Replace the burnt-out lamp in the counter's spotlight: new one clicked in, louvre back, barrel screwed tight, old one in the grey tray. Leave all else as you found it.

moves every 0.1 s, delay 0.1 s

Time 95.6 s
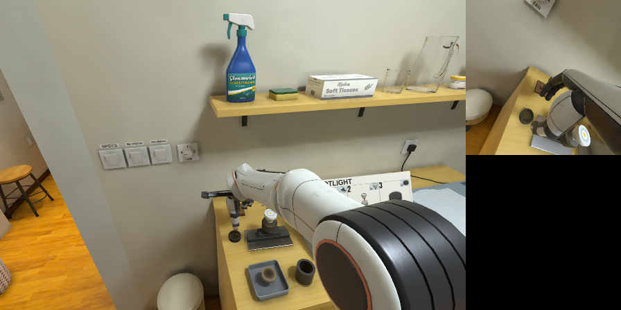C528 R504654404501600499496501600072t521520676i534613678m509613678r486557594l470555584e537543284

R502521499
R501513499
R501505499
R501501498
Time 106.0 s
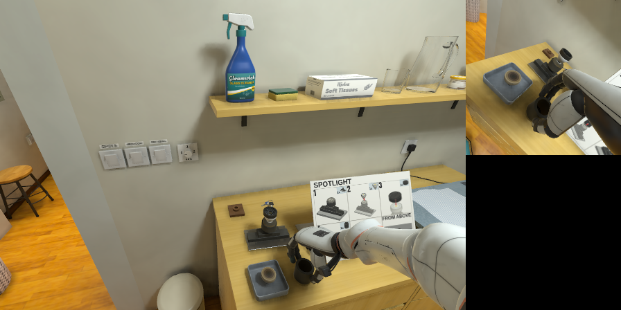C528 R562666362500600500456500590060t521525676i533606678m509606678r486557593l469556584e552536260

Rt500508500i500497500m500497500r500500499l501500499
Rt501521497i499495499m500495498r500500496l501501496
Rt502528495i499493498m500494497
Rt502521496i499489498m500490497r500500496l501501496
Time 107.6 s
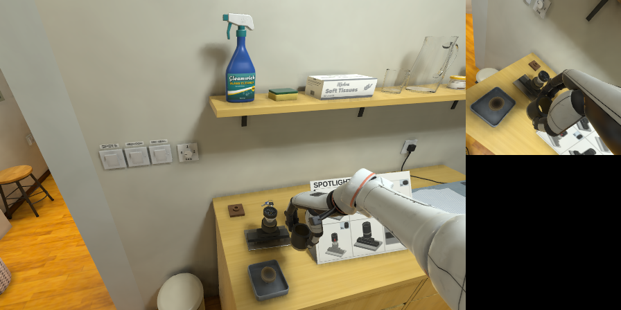C528 R553629376500600499470501595051t521531676i534602678m509602677r486560580l469559573e548535249

R475478542501513500500
R474478542501513501500
R475478541501513500500
R477482538502512500500
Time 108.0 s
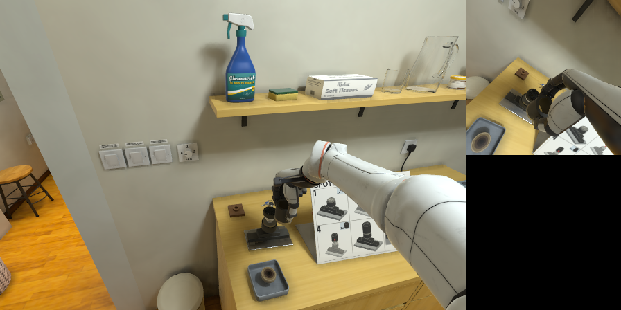C528 R543621394500600498489502599051t521531676i534602678m509602677r486560580l469559572e548536260

R481496530502509500500
R487510520502505500500
R494515509
R499511502
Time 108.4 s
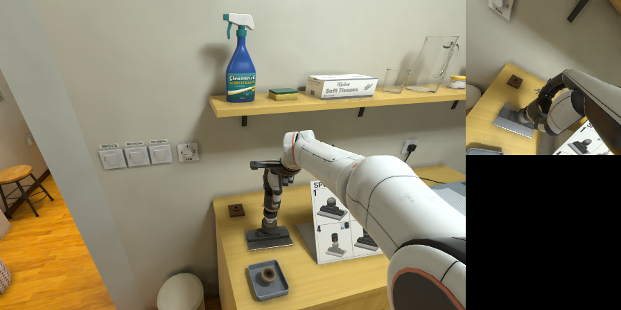C528 R538623402500600499496501600051t521531676i534602678m509602677r486560580l469559572e547538268

R501506498
hold
hold
R501499499
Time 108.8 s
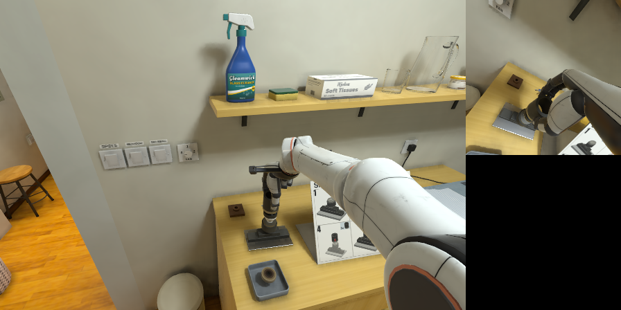C528 R538625402500600500496500600051t521531676i534602678m509602677r486560580l469559572e547538268

hold
hold
Rt503524495m499488497r500501499
hold
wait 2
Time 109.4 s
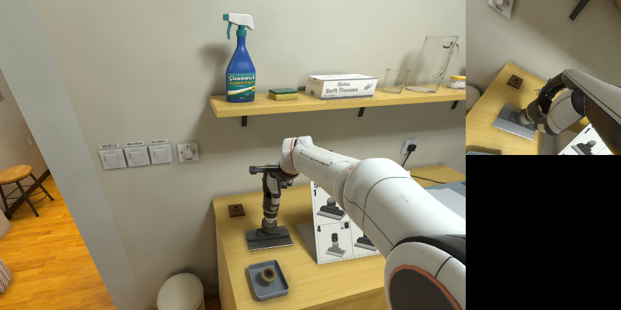C528 R538625402500600500496500600050t522531677i534602678m508602677r486561579l469559572e547538268

hold
R501498498
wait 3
R501500498501501500500
R501500495505501500500
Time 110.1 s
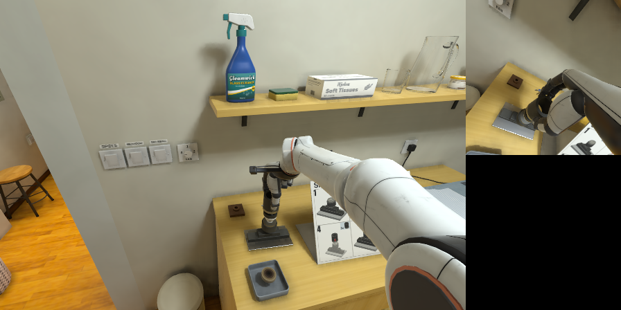C528 R538625402500600500496500600050t522531677i534602678m508602677r486561579l469559572e547537268

R501500492507500501500
R501500490508499501500
R501501491508500500500
R500502492507500500500
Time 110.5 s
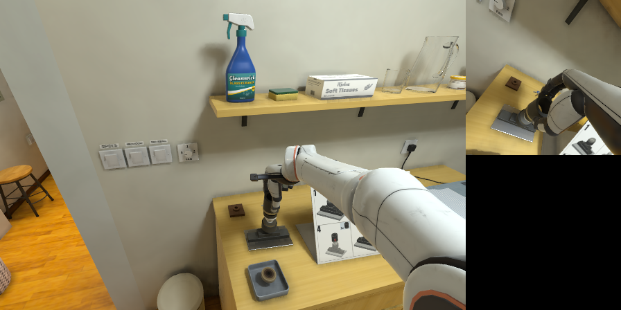C528 R538626400500599511496489599050t522531677i534602678m508602677r486561579l469559572e547536260

R500504494507500500500
R501504495507500501500
R501502497
R501500500501500500500
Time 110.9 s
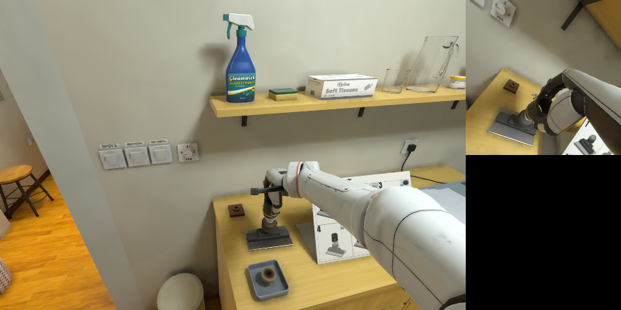C528 R538627398499598521496479598050t522531677i534602678m508602677r486561579l469559572e547536256

hold
R500499501499500500500
R500500503496500500500
R501501504492500500500
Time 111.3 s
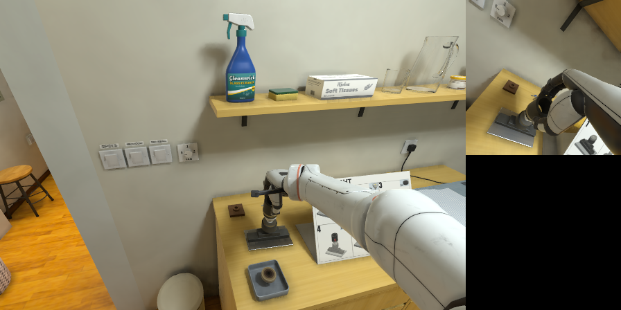C528 R538628399499598520497480598050t522531677i534602678m508602677r486561579l469559572e547536258

R501501505491500500500
R501500505491500499500t501525494m501489497
R500500504492500499500
R500500503493500500500
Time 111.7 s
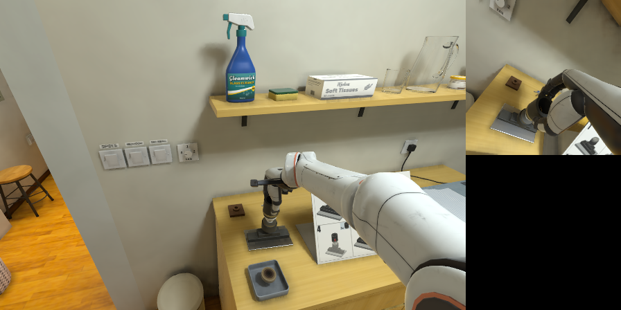C528 R538629401500600506496494600050t522531676i534602678m509602677r486561579l469559572e547537266

R501501501496500500500
R501502500498500500500
R500504499
R500504499
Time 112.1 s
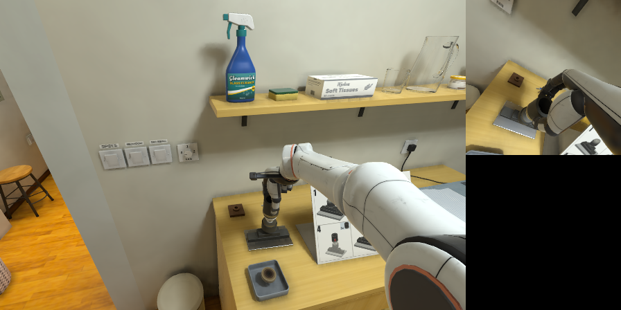C528 R538630401500600500496500600050t521531676i534602678m509602678r486561579l469559572e547538269

R501504499
R501504498
R501505498
R501504499
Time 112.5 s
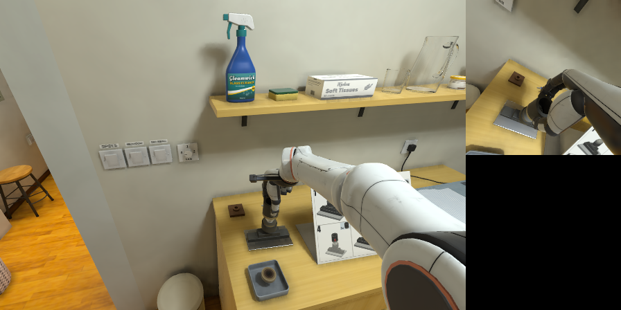C528 R538632401500600500496500600050t521531676i534602678m509602678r486561579l469559572e547538269

R501504499
R501504499
R500505499
R500505499
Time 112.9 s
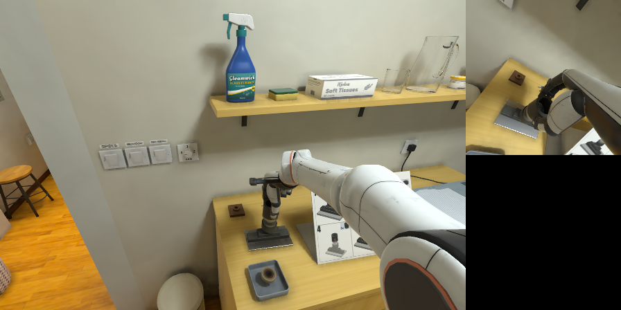C528 R538635401500600500496500600050t521531676i534602678m509602678r486561579l469559572e547538270

R500505498
R501504498
R501504499
R501505499
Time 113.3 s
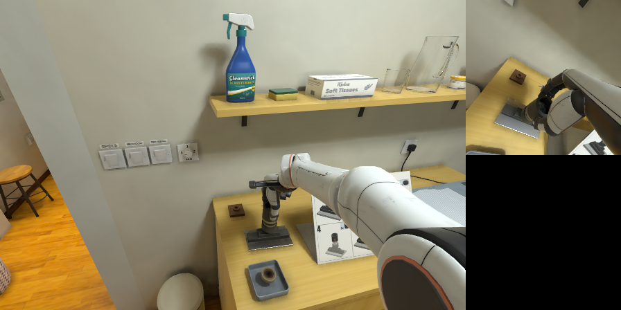C528 R538637401500600500496500600050t521531676i534602678m509602678r486561579l469559572e547538271

R500505499
R500504499
R500504499
R501504499
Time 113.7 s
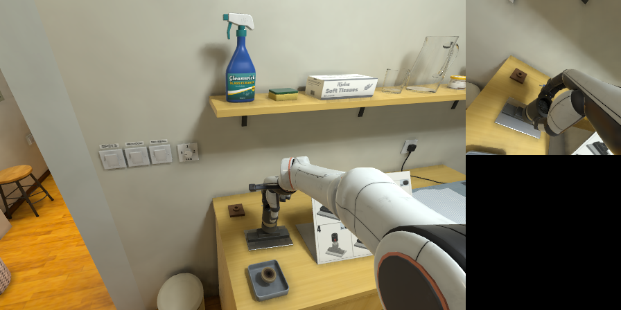C528 R538640401500600500496500600050t521531676i534602678m509602678r486561579l469559572e547538272

R501504498
R501502498
R500499499
Rt503524495
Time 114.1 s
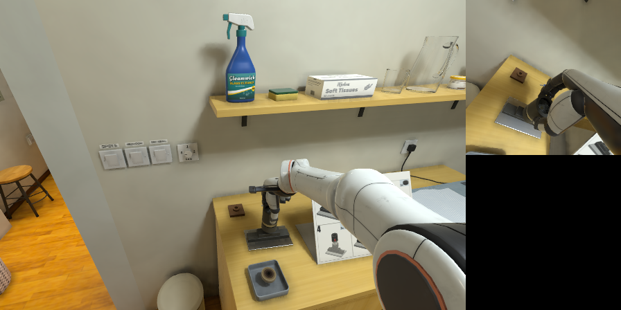C528 R538641401500600500496500600050t521531676i534602678m509602678r486561579l469559572e547539272

hold
hold
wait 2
R500499498500508500500t503523495i498488498m499489497
R500499498500516500500t503521495i498490498m499491497
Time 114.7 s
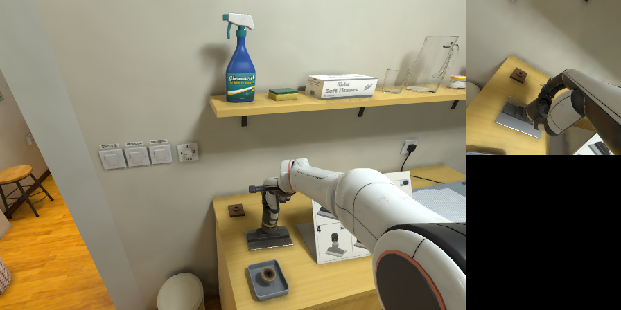C528 R538641401500600500501500600050t521531676i534602678m509602678r486561579l469559572e547539272

R500499498500519500500t503519496
R500499499500520500500t503518497m500492498
R500499499500521499500t502516497i498491498
R500499499500526499500t502516497m501493498
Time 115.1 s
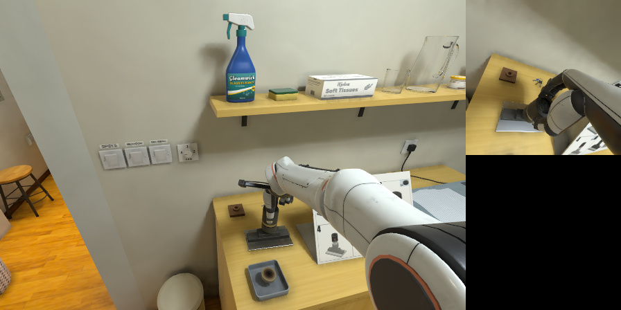C528 R538641401499600500535500594051t522531676i533603678m508603678r486561579l469559572e545539272

R500499499500530499500t502515497
R500499499500534499500
R501499499500540499500t501515497
R501499499500544499500
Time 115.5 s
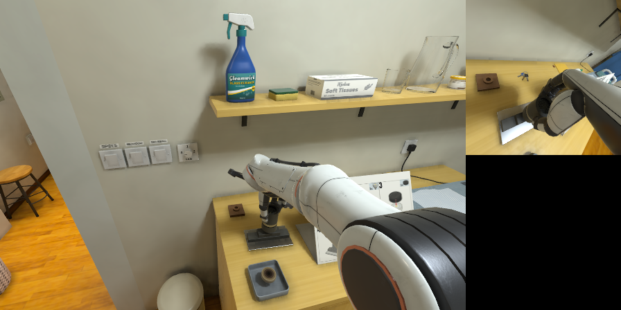C528 R538641401499600501579500561051t523530676i533603678m509602677r486561579l469559572e540541280

R500499499499546499500
R501500499499546500500t500515497i499492499
R501500499499546500500
R501500499499539499500
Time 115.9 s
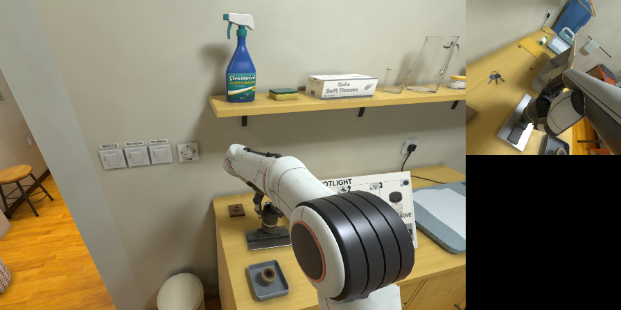C528 R538641401499600501600501505051t523530676i533602678m509602677r486561579l469559572e534551297

R501500499499522499500
hold
hold
R501500498499499501500t501513498i499494499m500495499
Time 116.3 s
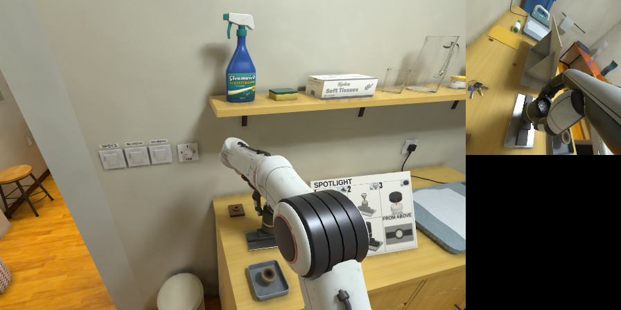C528 R538641401500600501599500486051t522530676i534602678m509602677r486561579l469559572e532556303

Rt500505499i500497499m500498499
R502500498500499500500t499500500i500501500m500501500
R501500498500495500500t499499500
R501499499500479500500t500499500i500502500m500502500
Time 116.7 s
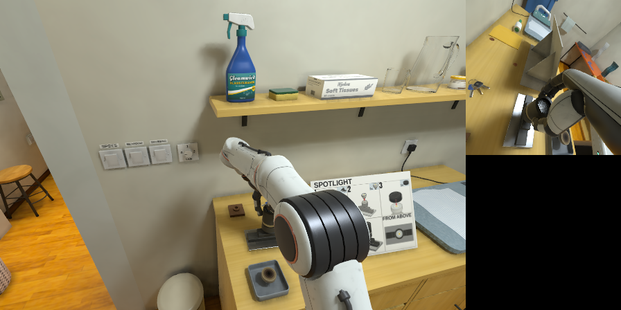C528 R538641401500600500600500493055t522528677i534604678m509603677r486561579l469559572e533555302

R501499499500463500500t500498500i500503500m500503500
R500497498500455500500t500496500i500505500m500505500r500500501l500500501
R500497498501453500500t499495500i500505500m500505500r500499502l500499502
R500497499501453500500t499496500i500504500r500497509l501497507
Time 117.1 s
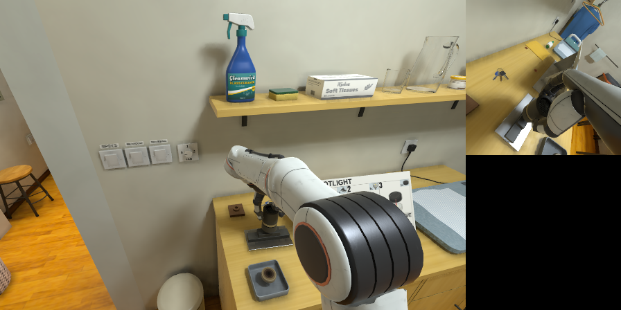C528 R538642401500600498587501549063t522524677i534608678m509608677r486560580l468559573e538545286

R499497498501453501500m500502500r500498506l501498505
R500497498502459501500r500499504l501498508
R501497498502468501500r500498505l501499506
R500498499502473501500
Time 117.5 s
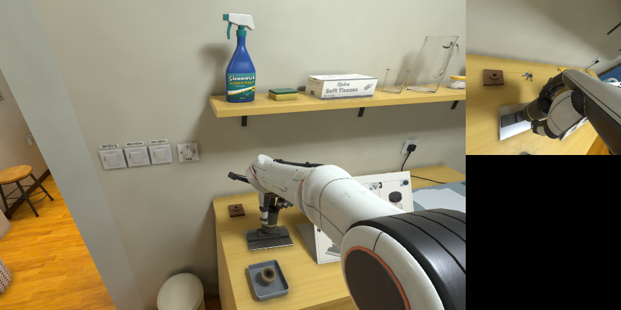C528 R537642401501600498543501590067t522522677i534610678m509610677r486558588l469556582e543539275

R500498499501474501500t500501500r500498504
R502497499501477501500r500500503
R502497499501480502500r500501502
R501498499501481502500r500501502l500500501
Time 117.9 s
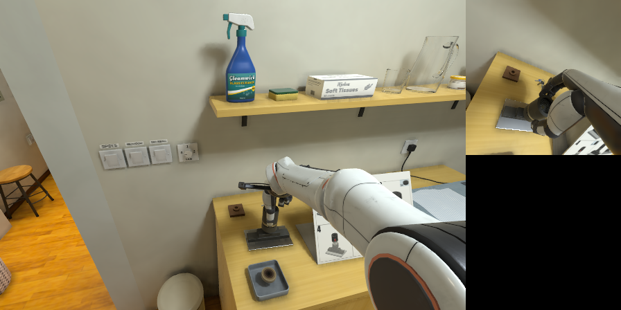C528 R537641401501600499509501600066t522523677i534610678m509610677r486556593l470555584e546539272

R501498499501481501500
R501498499501481501500
R501498499500481501500
R501499500500480501500
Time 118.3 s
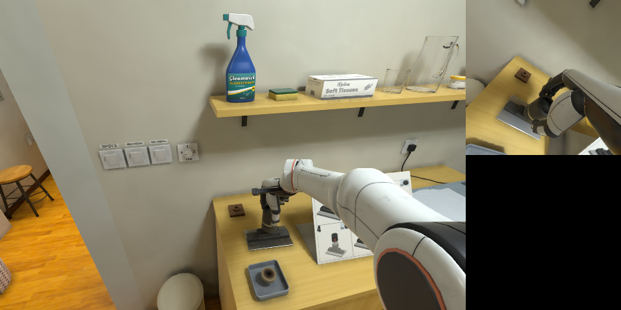C528 R537641401501600499480501598066t522523677i534610678m509610677r486557594l469555585e548539273

R501499500500480501500
R501499499500480501500
R501497499500478502500
R501498499500474502500
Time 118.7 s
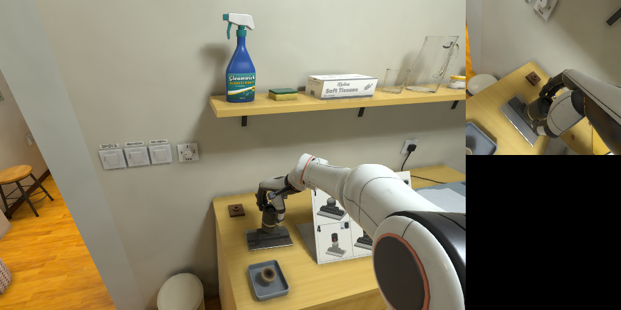C528 R538641401501600500451501587066t522523677i534610678m509610677r486557594l469555585e550540278

R501499500500470501500
R501499500500466501500
R501499499499461501500
R502499499499456501500
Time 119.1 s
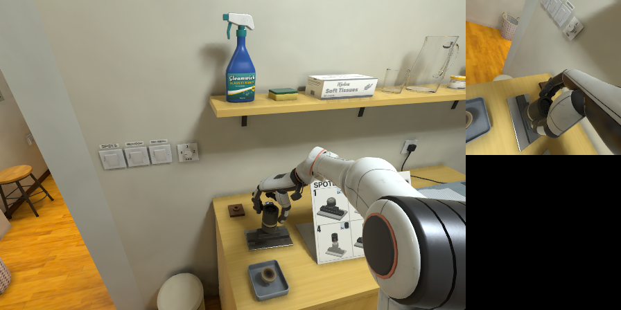C528 R538641401501600501414500551066t522523677i534610678m509610677r486557594l469555585e554546290

R501500500499455501500
R501500500498456501500t500502500i500499500m500499501
R501499499498471500500t500507500i500493500m500494501
R501499499498491500500t500512500i500488500m500489500
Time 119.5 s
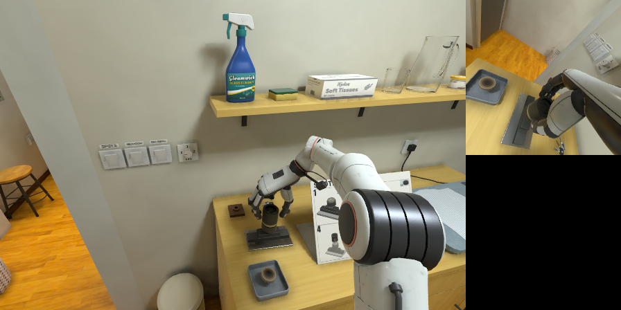C528 R538641400500600502400500495063t522525677i534608678m509608678r486557594l469555585e556557305

R500498498498515500500t500506500i500493500m500493500
R499499499499534501500i500501500m500499499r500501499l501500499
R500499498500543501500t501508498i499500499m500497498r500501496l501500496
R500499498501545500500t501515497i499496499m499495498r500500496
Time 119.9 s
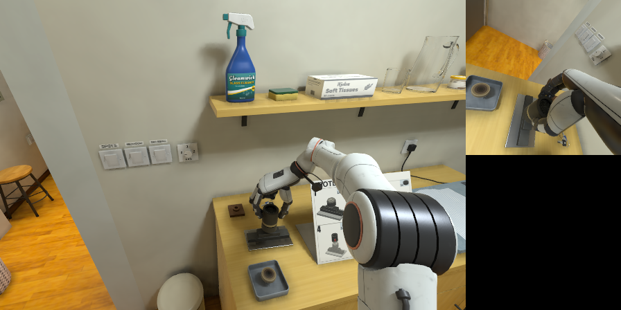C528 R538641401500600499406500534054t521529677i534604678m509605678r486557592l470556584e555550296

R500499499502543500500r500500496l501501496
R500498499502538500500t501514497i500493499m500491498r500500496l501501496
R500498499502534499500t501514498r500500496
R500498499502531499500m500491498r499501496l500501497
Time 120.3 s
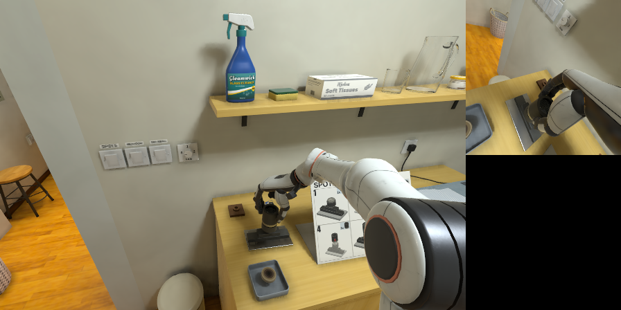C528 R538641401499600498441501581052t522531676i534603678m509604678r486557587l470557578e551542281

R500498498502525499500i499494499r499501496l500501497
R500498498501521499500
R500498499501520499500r500501496l500501497
R501499499501520499500
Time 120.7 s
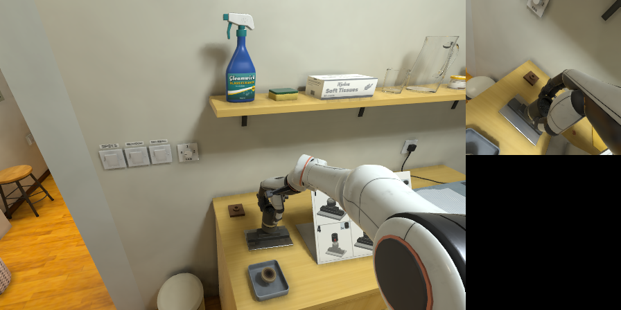C528 R537641401499600499472501596052t522531676i534603678m509605678r486558583l469558575e549539275

R501498499501520499500r500502497l500501497
R500498499500519499500
R500498499500518499500
R501498499501519499500i499493499r499502499
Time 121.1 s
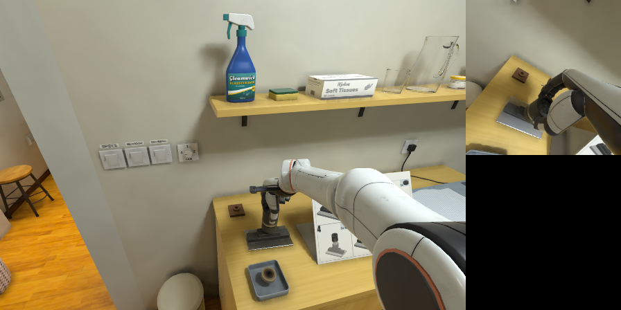C528 R537641401499600499501501600052t522531677i534603678m509605678r486560580l469559572e547539272

R501498499501519499500
R501498499500521499500
R501498499500524499500
R501498499500526499500
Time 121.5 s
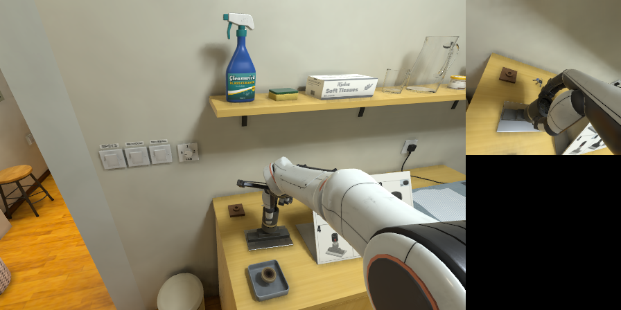C528 R537641401499600500533500594052t522531677i534603678m509605678r485561579l469559572e545539273

R501498499500527499500
R501498499500533499500
R502498499500541499500
R502498499500546499500
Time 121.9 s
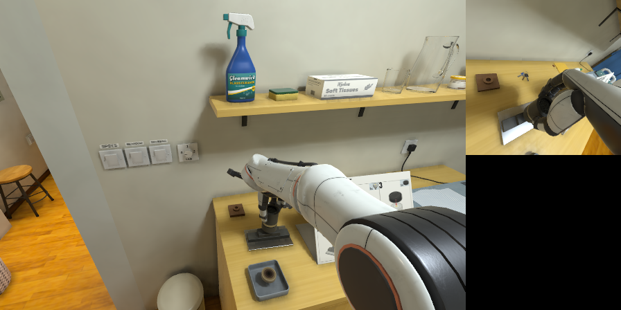C528 R538641401499600500575500566052t523531677i534603678m509604678r485561579l469559572e540542281

R502499499499546499500
R502499499499545500500
R502499499499545500500
R501499498499536500500t498515497i499494499m500493498
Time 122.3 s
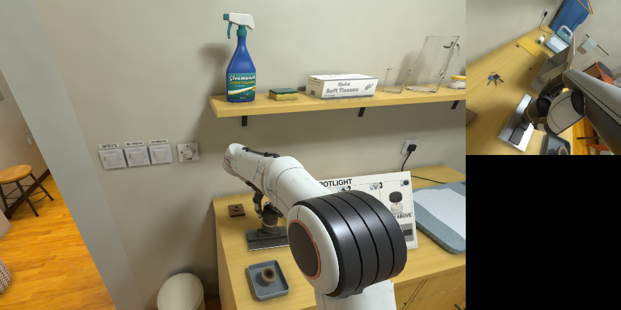C528 R538641401500600501600500502052t523530677i534602678m509603678r485561579l469559572e533552298

R501499498498518500500
R501499498498504500500
hold
hold
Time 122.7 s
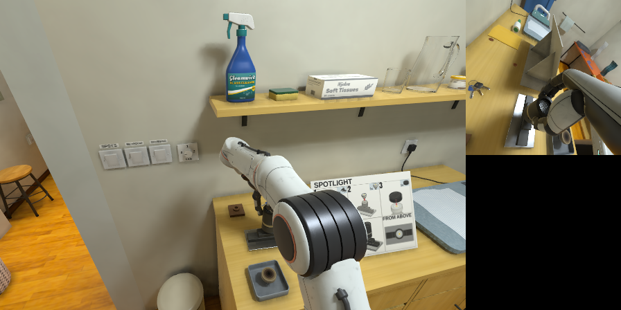C528 R538641401500600500599500486052t522530677i534602678m509604678r485561579l469559572e532556303

R501499499500500500500
hold
hold
R501499498
R501499499500500500500
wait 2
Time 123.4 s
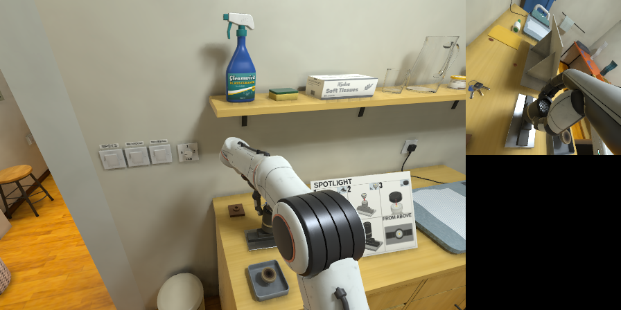C528 R538641402500600500599500485052t521531677i534602678m509604678r485561579l469559572e532557304

hold
R501499498500499500500t500511498i500496499m500494499
R501499497500498500500t500504500i500499500m500498500
Rt500499500i500501500m500501500
R501499497499496500500t499499500i500501500m500501500
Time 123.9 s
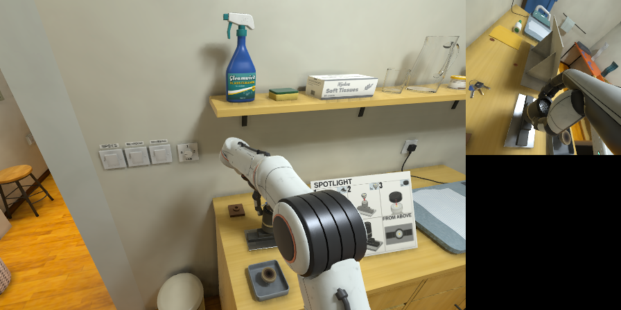C528 R538641402500600501599500487054t522529677i534603678m509604678r485561579l469559572e532556303

R501499498499480500500t499499500i500502500m500502500
R500499498500464500500t499498500i500503500m500503500
R500498498501456500500t499494500i500506500m500506500r500499502l500499502
R500498498501454501500t499494499m500504499
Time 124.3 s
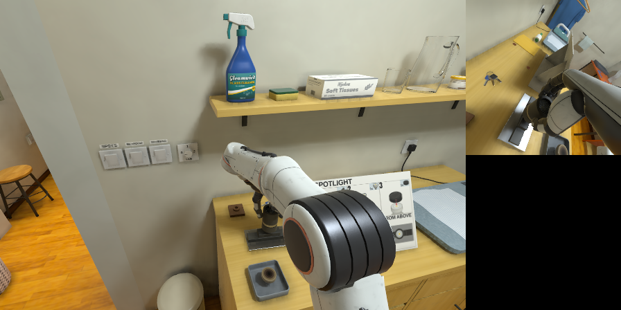C528 R538642402501600499595500531061t522526677i534607678m509608678r485561580l469559572e535547291

R500498498501453501500t500496500m500502500r500497508l501497507
R500498498501453501500t500499500r500498506l501499505
R500498498501458500500r501496506l502497505
R500497498502467501500t500501500r501498505l501498504
